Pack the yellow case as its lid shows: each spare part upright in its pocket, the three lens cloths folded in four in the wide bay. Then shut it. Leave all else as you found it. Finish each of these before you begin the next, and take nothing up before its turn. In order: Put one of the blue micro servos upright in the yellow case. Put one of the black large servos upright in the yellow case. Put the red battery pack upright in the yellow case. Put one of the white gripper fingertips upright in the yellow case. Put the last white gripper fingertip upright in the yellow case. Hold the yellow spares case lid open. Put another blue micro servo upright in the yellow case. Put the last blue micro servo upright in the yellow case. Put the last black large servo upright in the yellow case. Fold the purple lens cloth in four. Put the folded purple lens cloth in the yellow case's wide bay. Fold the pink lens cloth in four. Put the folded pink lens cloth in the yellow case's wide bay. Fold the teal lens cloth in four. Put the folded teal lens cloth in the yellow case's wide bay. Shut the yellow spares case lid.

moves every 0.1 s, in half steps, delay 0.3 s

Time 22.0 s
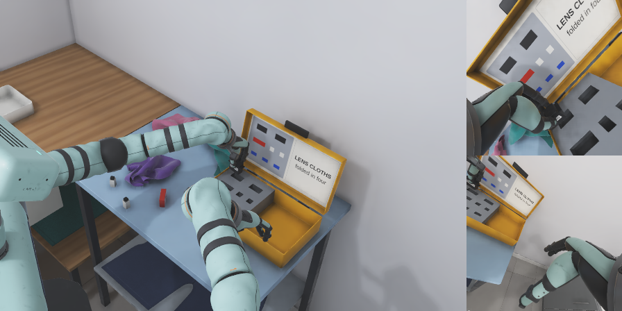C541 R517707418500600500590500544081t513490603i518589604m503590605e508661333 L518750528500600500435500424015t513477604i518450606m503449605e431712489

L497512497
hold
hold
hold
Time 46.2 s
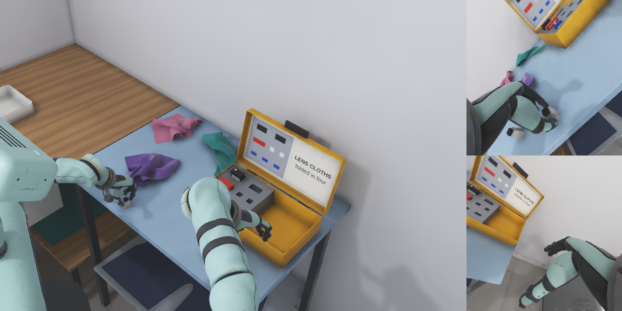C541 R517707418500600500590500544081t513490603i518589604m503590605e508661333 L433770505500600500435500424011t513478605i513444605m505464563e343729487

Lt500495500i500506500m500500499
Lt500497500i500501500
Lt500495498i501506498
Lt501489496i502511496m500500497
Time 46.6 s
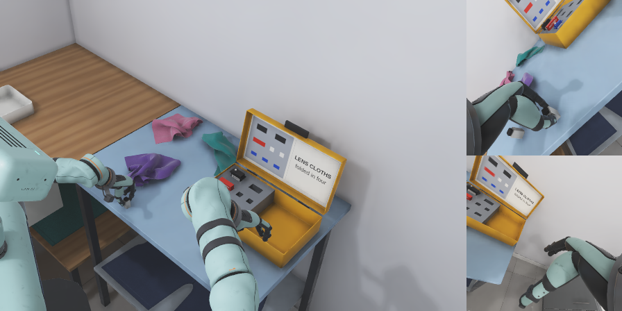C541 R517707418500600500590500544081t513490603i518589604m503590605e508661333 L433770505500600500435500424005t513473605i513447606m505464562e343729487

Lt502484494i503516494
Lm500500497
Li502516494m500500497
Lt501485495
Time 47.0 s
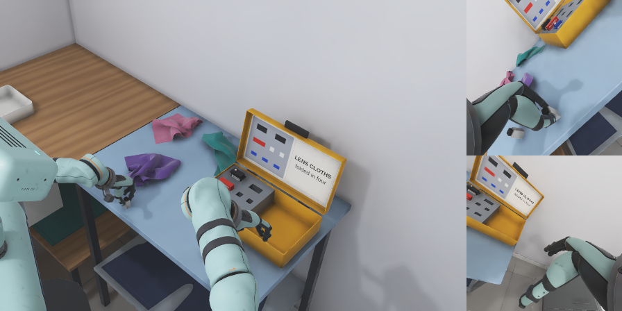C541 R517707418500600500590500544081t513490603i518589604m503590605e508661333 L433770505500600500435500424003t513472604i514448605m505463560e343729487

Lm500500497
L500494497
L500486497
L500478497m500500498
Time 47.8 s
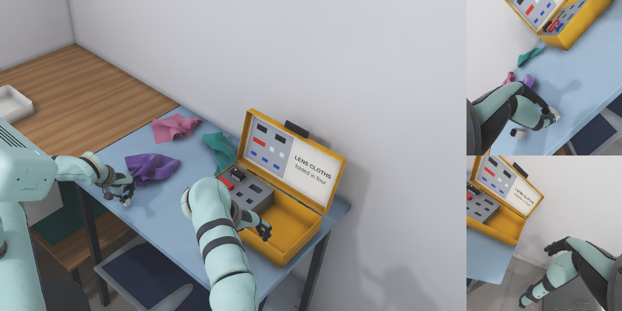C541 R517707418500600500590500544081t513490603i518589604m503590605e508661333 L434766505500600500435500424003t513472604i513449605m505463555e343727489

L505428497
L515430497
L538448498
L561468495e576488537
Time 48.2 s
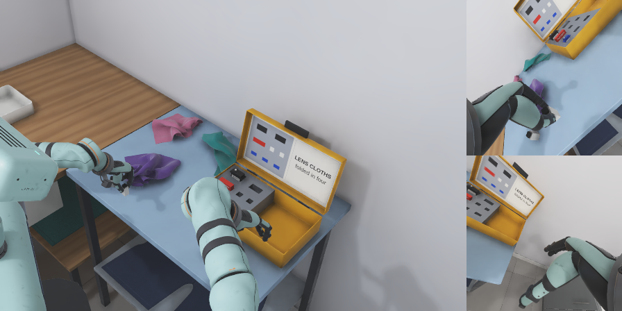C541 R517707418500600500590500544081t513490603i518589604m503590605e508661333 L434753505500600500435500424004t513472604i513449605m505462553e345719494

L576484495e590508529
L585494494500500500500e596520522
L588496494e599524511
L588494494e598526503
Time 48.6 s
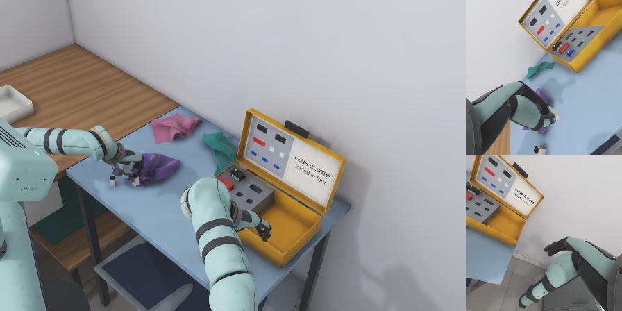C541 R517707418500600500590500544081t513490603i518589604m503590605e508661333 L446745505500600500435499424004t513472604i513449605m505462553e359716502

L588496494
L589498493
L589496493
L586496493
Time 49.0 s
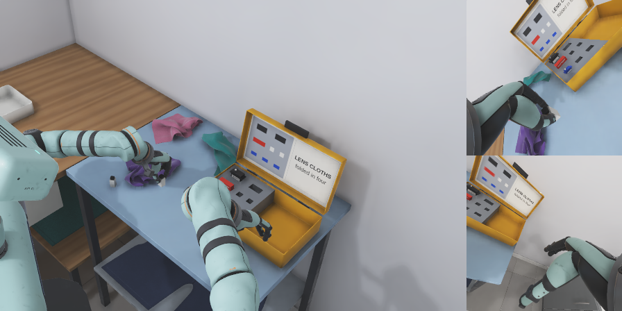C541 R517707418500600500590500544081t513490603i518589604m503590605e508661333 L468745505499600500435499424004t513472604i513449605m505462553e381721503

L586498493
L588498494
L588498494
L588498494
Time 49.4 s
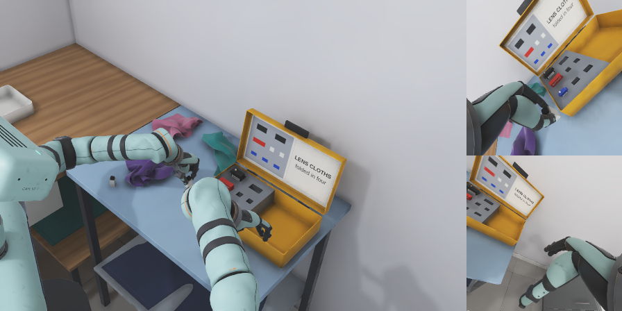C541 R517707418500600500590500544081t513490603i518589604m503590605e508661333 L486745504499600499435499424004t513472604i513449605m505462553e400723500

L588498494
L586498493
L586498493
L583500493
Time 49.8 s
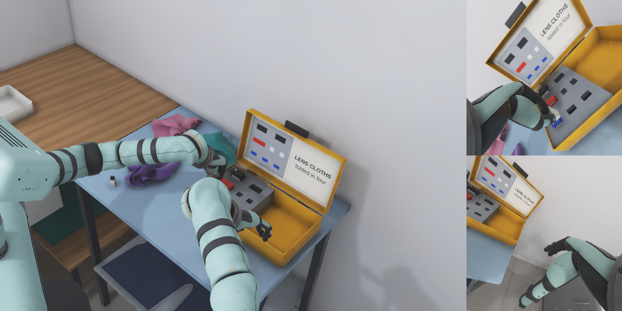C541 R517707418500600500590500544081t513490603i518589604m503590605e508661333 L506745504499600499435499424004t513472604i513449605m505462553e419720494

L566510495
L545520496
L521532497
L506538499
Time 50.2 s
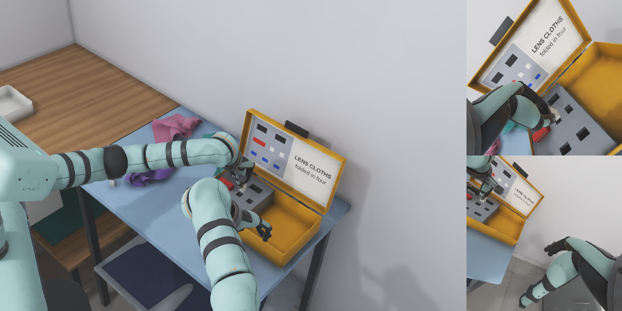C541 R517707418500600500590500544081t513490603i518589604m503590605e508661333 L523746503499600499435499424004t513472604i513449605m505462553e434714485

L498534499
L497522497
L497510497
L497502497
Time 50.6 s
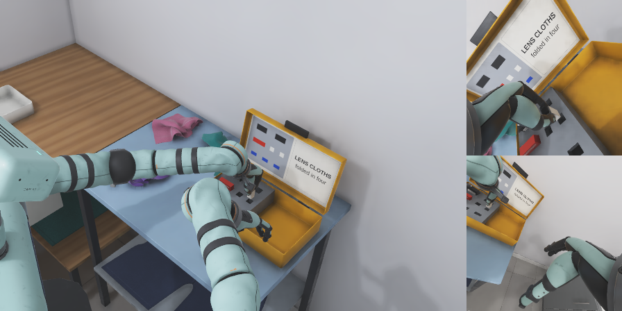C541 R517707418500600500590500544081t513490603i518589604m503590605e508661333 L527753503499600500435499424004t513472604i513449605m505462553e437715482

hold
hold
hold
hold
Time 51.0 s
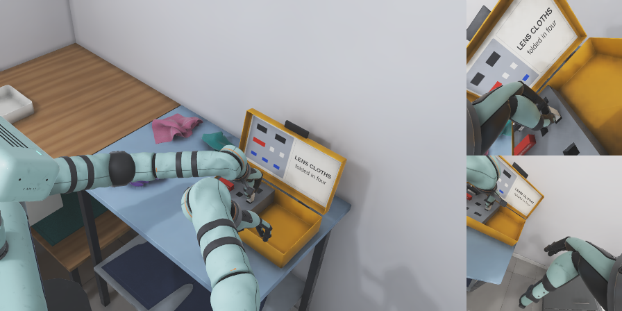C541 R517707418500600500590500544081t513490603i518589604m503590605e508661333 L527755503500600500435500424004t513472604i513449605m505462553e436716482

L496496499
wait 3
L497498500
L497500500503500500500
L496500499503498500500
L496498499503498500500
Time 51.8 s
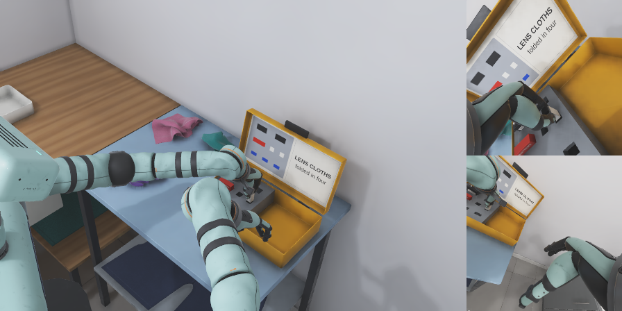C541 R517707418500600500590500544081t513490603i518589604m503590605e508661333 L526755503500600500435500424004t513472604i513449605m505462553e436716482

L497498497
L497500497503500500500
L498504499
L498506499
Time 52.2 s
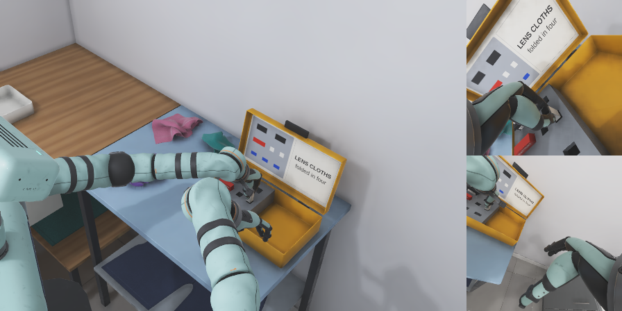C541 R517707418500600500590500544081t513490603i518589604m503590605e508661333 L526756503500600502436501423004t513472604i513449605m505462553e436717482

L497506497
L497506497
L497506497
L497506500
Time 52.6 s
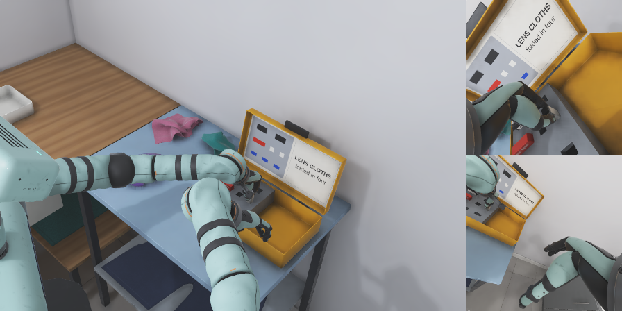C541 R517707418500600500590500544081t513490603i518589604m503590605e508661333 L526758503500600503436502423004t513472604i513449605m505462553e436717481

L498504499
L497502497
L497500497
hold
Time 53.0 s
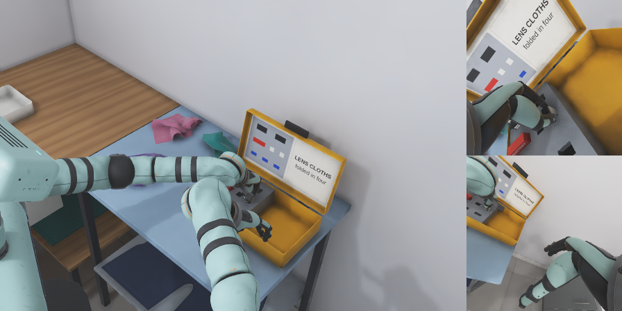C541 R517707418500600500590500544081t513490603i518589604m503590605e508661333 L526760503500600503436502423004t513472604i513449605m505462553e436718481

hold
Lt502488496i502512496
Lt501496499i501504499
Lt500501500i500499500
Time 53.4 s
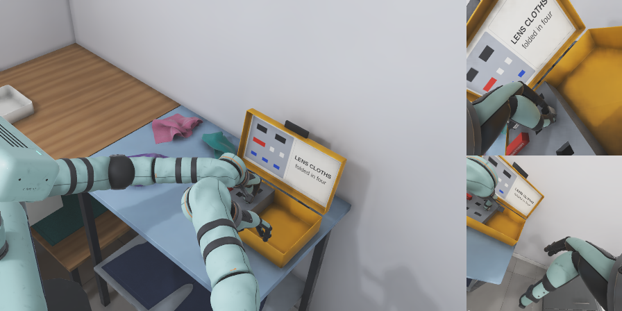C541 R517707418500600500590500544081t513490603i518589604m503590605e508661333 L526760503500600503436502423004t513472604i513449605m505462553e436718481

Lt500501500i500499500
Lt500502500i500498500
Lt500502500i500498500
Lt500506500i500495500m500500501
Lm500501505
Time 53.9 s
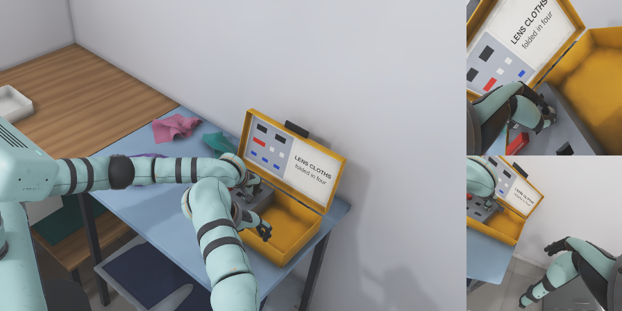C541 R517707418500600500590500544081t513490603i518589604m503590605e508661333 L526760503500600503436502423007t513474604i513447605m505462553e436718481

Lm500502506
Lm500501506
Lm500500505
Lm500499503
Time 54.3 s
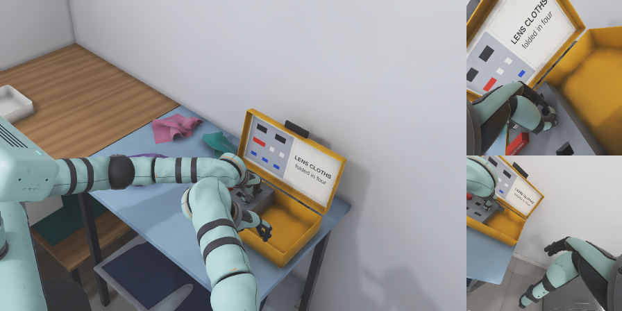C541 R517707418500600500590500544081t513490603i518589604m503590605e508661333 L526760503500600503436502423014t513479604i513442605m505464557e436718481

Lm500500502
Lm500500501
hold
Lt500503500i500498500
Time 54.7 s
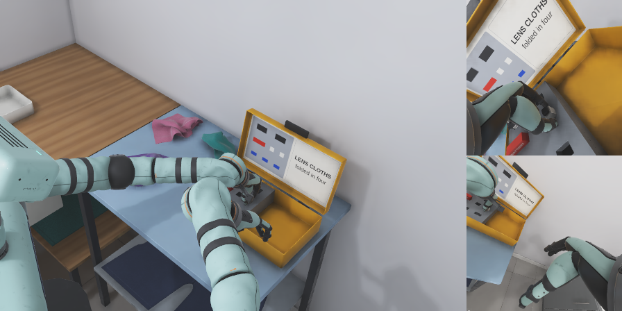C541 R517707418500600500590500544081t513490603i518589604m503590605e508661333 L526760503500600503436502423015t513480604i513441605m505464562e436718481

L497486497t500505500i500496500
L497474497
L498462499
L496452499
L487448500500502500500
L475450505500506500500
